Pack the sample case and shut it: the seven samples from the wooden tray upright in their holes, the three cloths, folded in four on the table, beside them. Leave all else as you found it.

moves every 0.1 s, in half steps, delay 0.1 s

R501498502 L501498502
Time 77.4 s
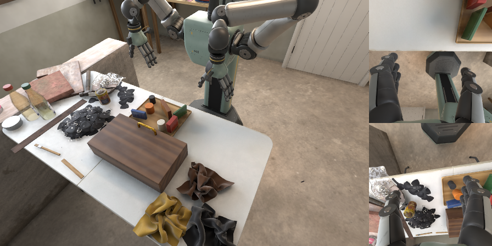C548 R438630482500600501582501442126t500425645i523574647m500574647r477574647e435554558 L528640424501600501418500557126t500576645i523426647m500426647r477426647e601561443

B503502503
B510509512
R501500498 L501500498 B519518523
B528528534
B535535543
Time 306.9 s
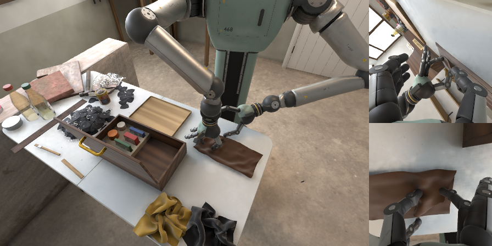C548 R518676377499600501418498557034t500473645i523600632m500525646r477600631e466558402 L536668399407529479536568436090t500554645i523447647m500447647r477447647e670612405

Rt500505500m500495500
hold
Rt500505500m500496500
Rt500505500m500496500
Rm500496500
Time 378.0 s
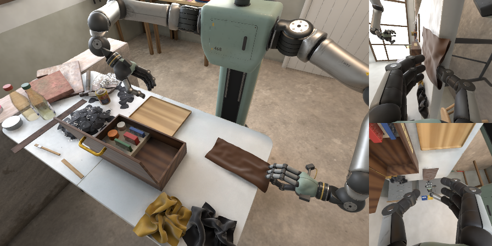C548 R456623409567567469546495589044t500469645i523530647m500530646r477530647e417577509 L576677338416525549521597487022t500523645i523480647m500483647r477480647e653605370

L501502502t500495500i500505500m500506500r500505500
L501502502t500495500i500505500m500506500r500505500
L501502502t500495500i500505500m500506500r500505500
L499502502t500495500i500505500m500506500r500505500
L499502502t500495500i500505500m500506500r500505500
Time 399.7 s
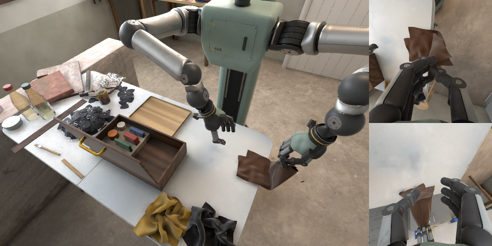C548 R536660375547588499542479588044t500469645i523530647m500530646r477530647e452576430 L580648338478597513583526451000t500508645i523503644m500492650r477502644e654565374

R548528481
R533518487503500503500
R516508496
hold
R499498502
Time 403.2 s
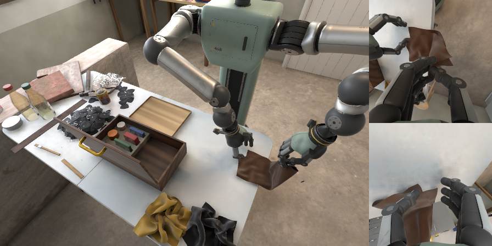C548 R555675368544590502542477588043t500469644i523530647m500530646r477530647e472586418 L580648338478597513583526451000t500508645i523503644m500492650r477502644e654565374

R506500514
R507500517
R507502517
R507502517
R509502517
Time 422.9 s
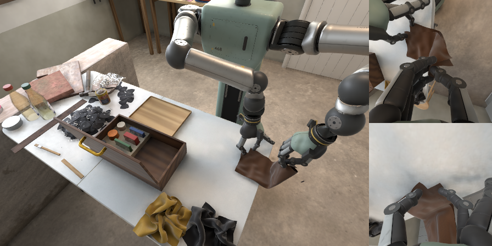C548 R561676369507597478591503541032t500474645i523603629m500524647r477602630e492588413 L580648338478597513583526451000t500508645i523503644m500492650r477502644e654565374

R495504503
R499502504501500496500
Rt500499501
hold
hold
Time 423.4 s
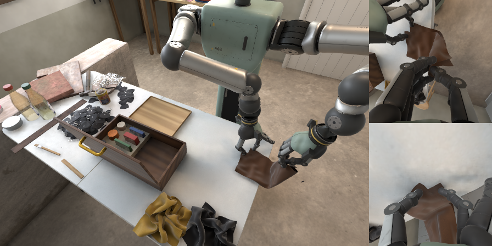C548 R561676368513597480591497541032t500475644i523603629m500524647r477602630e487590413 L580648338478597513583526451000t500508645i523503644m500492650r477502644e654565374

hold
R503504505t500502500m500497500r500501499
R506504506t500506500m500493500
R508504507t500510500
R508504507m500495500
R508504507t500504500m500495500
R508504507t500504500
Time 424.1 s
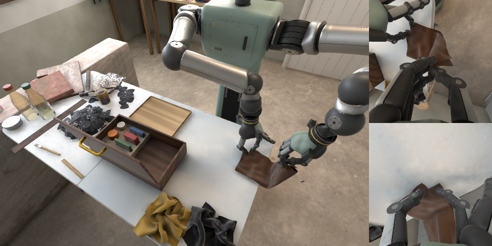C548 R562676369513597479591497541019t500481645i523603629m500518647r477601631e488590413 L580648338478597513583526451000t500508645i523503644m500492650r477502644e654565374

Rt500502499i500499501m500495498r500501499
Rt500507498i500497503m500490496r500499501
Rt500510497i500495505m500485494r500495504
Rt500509497i500494505r500493506
Rt500507498i500494505m500492497r500493506
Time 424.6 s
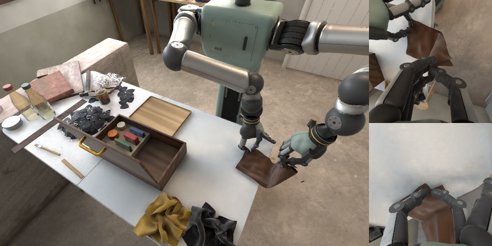C548 R563677369513597480591497541003t500486643i523601631m500507643r477599632e489590413 L580648338478597513583526451000t500508645i523503644m500492650r477502644e654565374

Rt500495503i500504497m500510505r500506495
Rt500495503r500505495
Rr500508493
R498500501501500496500t500495503m500504501
R496498501507500485500t500494503
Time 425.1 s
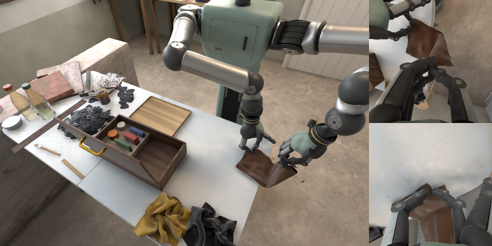C548 R563677370513597480591496541006t500488643i523602630m500512647r477599632e489590413 L580648338478597513583526451000t500508645i523503644m500492650r477502644e654565374

R494496498511500476500e458516508
R494498500510500482500t500494502
hold
R499500502501500498500
hold
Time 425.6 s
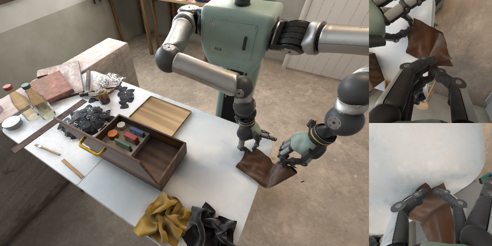C548 R563676369525596486590482541010t500486645i523602629m500513647r477602629e482592415 L580648337478597513583526451000t500508645i523503644m500492650r477502644e654565374

Rt500495501
hold
hold
R503500503498510499500t500495501m500501500
R507500504498522501500t500491501m500505500
R510500503498526501500t500488501m500508500
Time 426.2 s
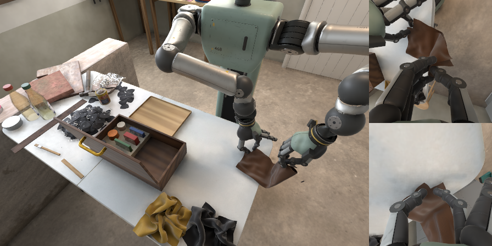C548 R563676369525596485591482538012t500483645i523602629m500513647r477602629e481592415 L580648338478597513583526451000t500508645i523503644m500492650r477502644e654565374

R508500502498526499500t500485500m500510500
R506500500498526499500t500486500
R506500500498526501500t500488500
R504502499498528501500
R502502499498526499500
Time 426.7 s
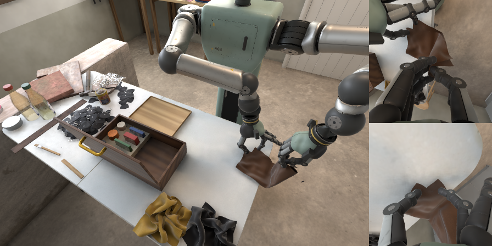C548 R565675369520595477597483516035t500471645i523602629m500524647r477602629e485594414 L580648338478597513583526451000t500508645i523503644m500492650r477502644e654565374

Rt500497501
R499502504500506500500t500499501
R499502504t500500501
R499502504499500502500t500500501
R501504502499502510500t500501501
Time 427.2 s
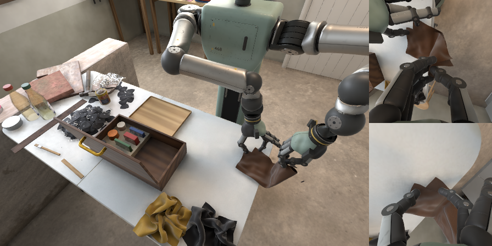C548 R566675368517595474599484504037t500469645i523602629m500524647r477602629e487594414 L580648338478597513583526451000t500508645i523503644m500492650r477502644e654565374

R506506502501506519500t500502501e557474490
R506508502501506519500e567464491
R505508504501504517500t500502500e556472496
Rt500503500
Rt500504500
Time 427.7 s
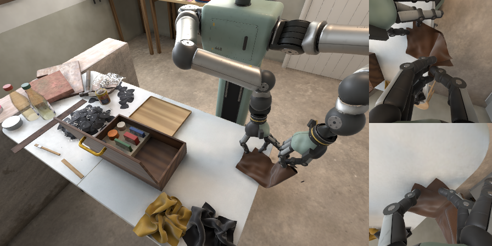C548 R566676368503596473600497500036t500471646i523602629m500524647r477602629e498588412 L580648338478597513583526451000t500508645i523503644m500492650r477502644e654565374

hold
Rt500504500
hold
hold
R504504501500502500500t500503499e505528497
R502504501499502504500t500503499e508570500
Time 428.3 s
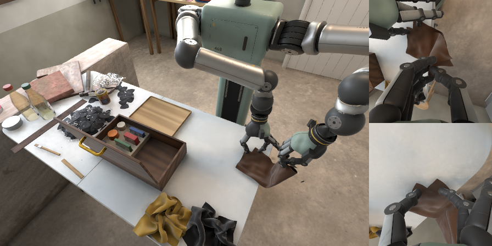C548 R566676368501596474600499500033t500473645i523602629m500524647r477602629e500587412 L580648338478597513583526451000t500508645i523503644m500492650r477502644e654565374

R499506504501500504500t500503499e508572502
Re506538502
hold
Rt500501500
hold
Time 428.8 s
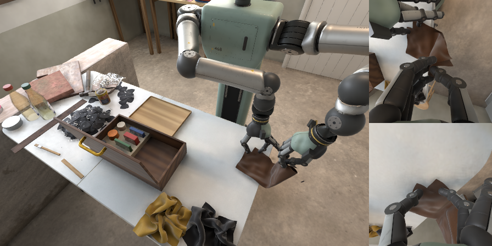C548 R566677368499597474600501500031t500476644i523602629m500525646r477602629e501598412 L580648338478597513583526451000t500508645i523503644m500492650r477502644e654565374

hold
R494504505499500502500t500502500m500498500
R492504506499500504500t500504500m500494500
R493504504m500491500
R493504502t500504500m500491500
R493504502t500504501m500496501
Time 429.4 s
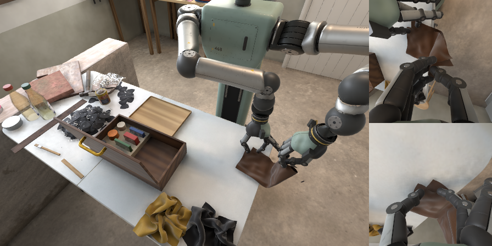C548 R566677368498596473600502500023t500479644i523602629m500519646r477602629e500598412 L580648338478597513583526451000t500508645i523503644m500492650r477502644e654565374

R493504504499500504500m500496501
Rt500499500m500499500
R495504503t500504499i500498501m500492498r500498502
Rt500508497i500495504m500486495r500494505
Ri500494505
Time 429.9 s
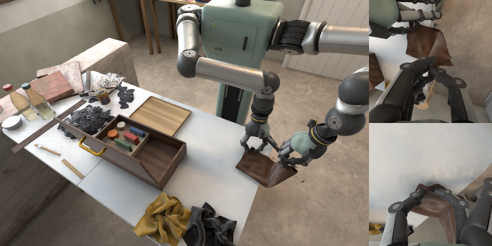C548 R565677368497596473600503500016t500483644i523601630m500516646r477602630e500598412 L580648338478597513583526451000t500508645i523503644m500492650r477502644e654565374

Rt500503499i500494505m500493498r500494505
Rt500503500i500494505m500498500r500494505
Rt500503500i500493505m500498500r500493505
Rt500501500i500493504m500500501
Ri500495503m500501501r500498501
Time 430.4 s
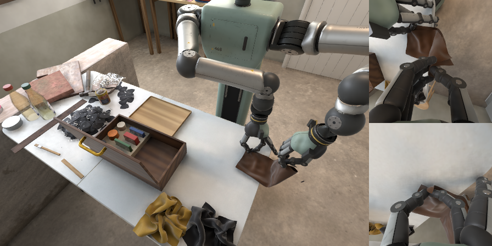C548 R564677368496596473600504500000t500488643i523592638m500505643r477592638e500598412 L580648338478597513583526451000t500508645i523503644m500492650r477502644e654565374

Rt500499501i500496502m500503502r500499501
Ri500499501r500499500
Ri500501499m500503501r500501499
Ri500504498m500502501r500504497
R499500502501500496500t500498501i500505497m500502501e494496500
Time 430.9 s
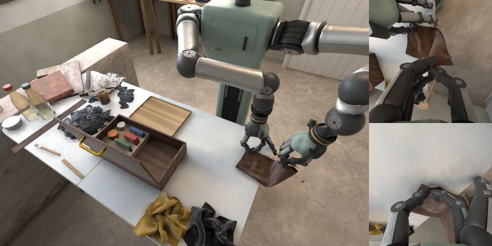C548 R564677368496596473600504500002t500488643i523590639m500508645r477590639e500598412 L580648338478597513583526451000t500508645i523503644m500492650r477502644e654565374

R499496502501500490500i500505496m500502501r500505496e479488500
R499490502500500485500i500504497m500502501r500504497
R500486500499500483500i500504497r500504497e461494503
R501482502499500483500i500504497r500504497e463490504
R505478506t500497501i500506495m500505501r500506495e483480501
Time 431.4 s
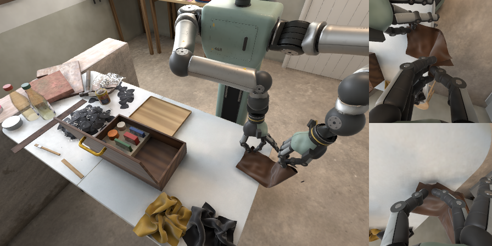C548 R565675368507596473600493500005t500487644i523598633m500510646r477597634e494596413 L580648337478597513583526451000t500508645i523503644m500492650r477502644e654566374

R504474507499496498500e492470500
R503474509494488498500e489464501
R496472513492484498500i500501499e475454505
R486470519493482496500e464460508
R484474518495486496500
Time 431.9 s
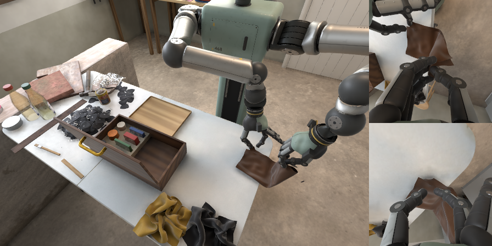C548 R565668370513595471599489509012t500484645i523602629m500514647r477602629e488587413 L580648338478597513583526451000t500508645i523503644m500492650r477502644e654565374

hold
R499496504500498500500
hold
hold
R491492508496494499500
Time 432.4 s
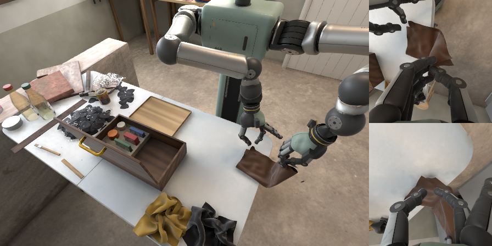C548 R563666372515594470598489514013t500484645i523603629m500514647r477603629e484584414 L580648337478597513583526451000t500508645i523503644m500492650r477502644e654565374

R481482513493488496500
R469470518489484495500
R460464521487478494500
R455464524487476494500
R451466523487476494500
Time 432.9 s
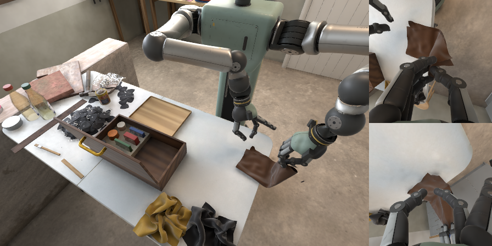C548 R556660375524591465595486529013t500484645i523603629m500514647r477603629e471582418 L580648338478597513583526451000t500508645i523503644m500492650r477502644e654565374

R449466524487478494500
R445468523489480495500
R441472522491482495500e422498556
R435472522493484496500e425494563
R431472521492486498500
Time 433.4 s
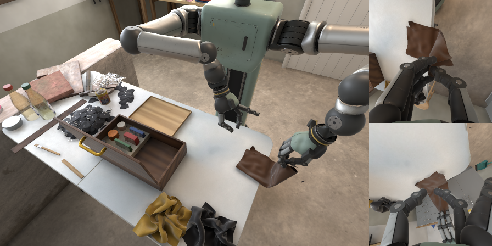C548 R542651381536585462586485548013t500484645i523603629m500514647r477603629e449581431 L580648338478597513583526451000t500508645i523503644m500492650r477502644e654565374

R427472520490484497500
R423474519491484495500
R419476519493484496500
R419476519493484496500 L493498508495502494500
R421476520491486495500 L488500513493502489500
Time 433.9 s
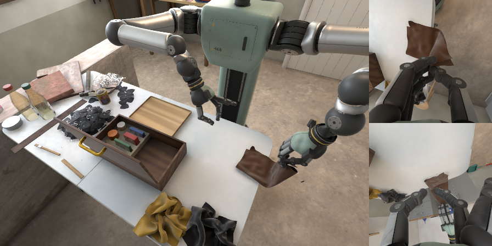C548 R522644386544581462578486561013t500484645i523603629m500514647r477603629e429583452 L580648338478597513583525451000t500508645i523503644m500492650r477502644e654566374

R420476522490486497500e455502593 L479502521488504484500
R422476522492484498500 L475504526485506479500
R424474523493484496500 L473506525484506476500
R426476524493486496500 L474508523486504477500
R427476526492488498500 L476508524484504478500e430464483
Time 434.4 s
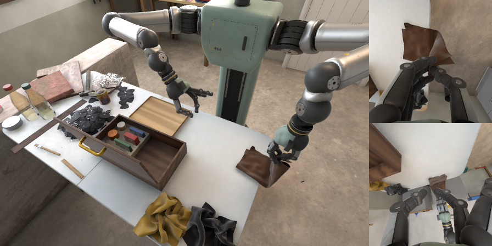C548 R501638391553576463568489573013t500484645i523603629m500514647r477603629e418584476 L574649343496600502583504445000t500508645i523503644m500492650r477502644e645559370

R429476527492488498500 L478510525484504478500
R429476529494488498500 L478514525484502478500
R431478529495488496500 L478518523484502478500
R431476529495488496500 L478520523482504478500
R431476529494488498500 L478520523481504480500e396474498
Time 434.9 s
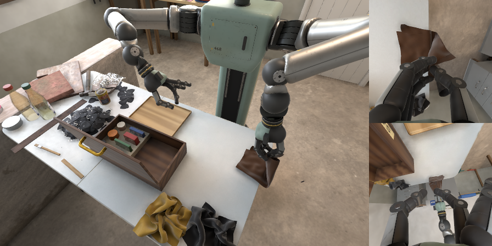C548 R481632398560572464558491581013t500484645i523603629m500514647r477603629e415584495 L569653348517598486580478444000t500508645i523503644m500492650r477502644e625552366

R432478530492488498500 L478520523483502480500e389470506
R432478532492488498500 L481520521484502478500e384482509
R432476532494488498500 L481522521485504481500m500514494e388492512
R434478530494490498500 L482524519487504481500e390494519
R449482524496492499500 L483524520489502482500e393504522
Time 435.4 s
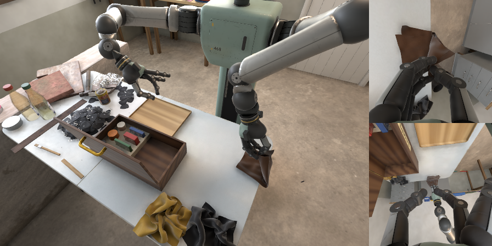C548 R462625406565568467549495587013t500484645i523603629m500514647r477603629e416584506 L563659353535589471571455446000t500507645i523503644m500492650r477502644e596546367

R463488518498492499500 L483526522488502484500e394512526
R483492509 L483526520488502484500e398514532
L483526520489504482500e400526532
R504498501500500500500 L484526518488504484500e412536530
L486528519488502484500e414536537
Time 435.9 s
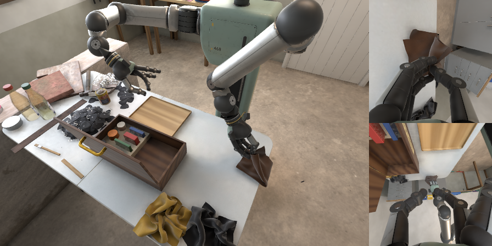C548 R455623409567567469545496589013t500484645i523603629m500514647r477603629e416583508 L558666358548578460561438450000t500507644i523503644m500491650r477502644e568549374

L488530517488500486500e415534545
L489528515489500488500e428538539
L491524510492500491500
L496518507494500492500
L501508504
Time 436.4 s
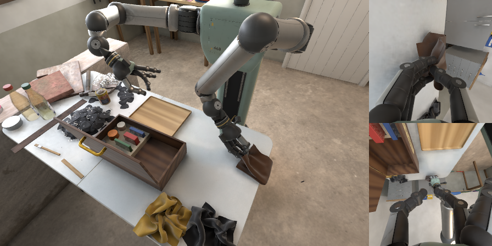C548 R455623409568567468545496589013t500484645i523603629m500514647r477603629e416583508 L554673361556568453552427457000t500507644i523503644m500491650r477502644e548558383

L501502502
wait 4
R504500501 L502498499
L504500499
L504500499
hold
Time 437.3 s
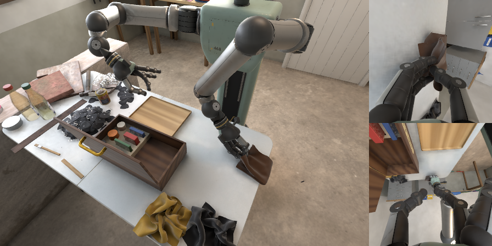C548 R455623409568567469545496589013t500484645i523603629m500514647r477603629e416583508 L554674362557567453551426457000t500507644i523503644m500491650r477502644e546561384

hold
L502498501t500491496m500513494r500499500
Lt500500498i500490502m500503496r500490502
L502496501t500519501i500473503m500484498r500473503
Lt500530501i500468502m500473497r500468502
Li500468501r500469501
Lt500521500m500483499r500482500
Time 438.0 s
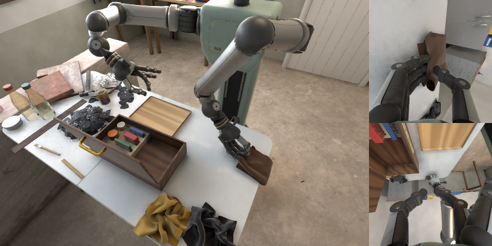C548 R455623409568567468545496589013t500484645i523603629m500514647r477603629e416583508 L554674361557567453551426457021t500519645i523483647m500480648r477482647e546560384

Li500486500m500486500r500486500
Li500488500m500487500r500488500
Li500488500m500487500r500488500
R502498499 Li500487500m500487500r500488500
Li500487500m500486500r500487500
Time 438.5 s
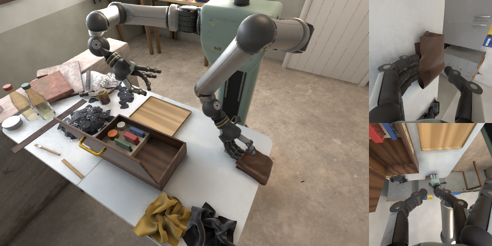C548 R455623409568567468545496589013t500484645i523603629m500514647r477603629e416583508 L555672361557567452552425458055t500539645i523468646m500467646r477467646e547560384

Li500486500m500486500r500487500
Li500486500m500486500r500487500
Li500485500m500485500r500486500
Li500485500
L498512506i500485500m500485500r500486500
L496510507i500484501m500485501r500486501
L493508508m500484501r500486501
L493508510i500484501r500486501
L490506514i500485500
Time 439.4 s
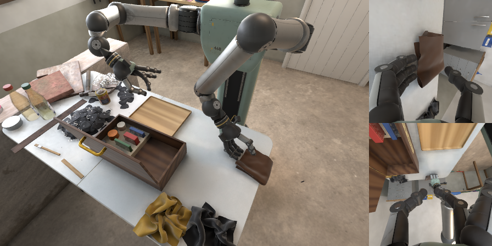C548 R455623409568567468545496589013t500484645i523603629m500514647r477603629e416583508 L554671361558566452551425458059t500540645i523463646m500463646r477462646e547559384

L485504516
L482504519
L482502519
L482500519i500490500m500490500r500492500
L482496519i500492500m500492500r500494500
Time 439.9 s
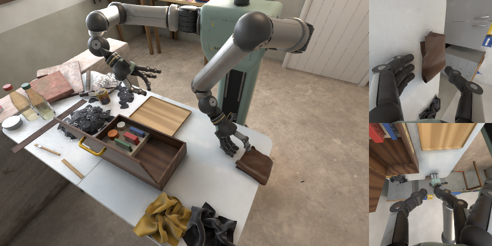C548 R455623409568567468545496589013t500484645i523603629m500514647r477603629e416583508 L551670365557567452551426458065t500540645i523457646m500457647r477457647e545559386

L484486518i500495501m500495500r500496500
L488478513i500498501m500498500r500499500
L494476506503500505500i500506500m500505500r500506500
L500478500507500511500i500510500m500509500r500509500
L502472492512500516500i500509500m500509500e548454481
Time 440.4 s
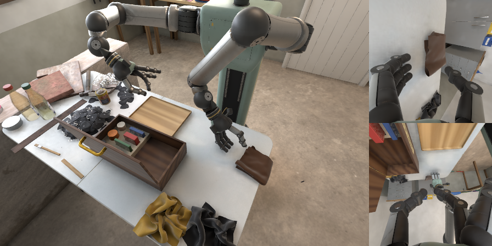C548 R455623409568567468545496589013t500484645i523603629m500514647r477603629e416583508 L546667368556568453552427457069t500540645i523452647m500453647r477454647e545556388

L505468489515500519500i500506500r500505500e562440481
L508466488517498520500e574442476
L510468488518498522500e584452471
L512472489518500522500
L514476490516500522500
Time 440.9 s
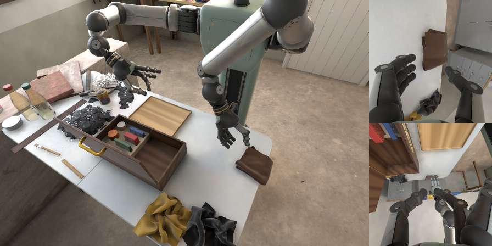C548 R455623409568567468545496589013t500484645i523603629m500514647r477603629e416583508 L547659365543583464564444448061t500540645i523462647m500461647r477461647e563542382

L516478488516498522500
L519478485518498522500e606496461
L522480482518498522500e616514456
L527482481518498522500e617524458
L529484480516498522500e614524470
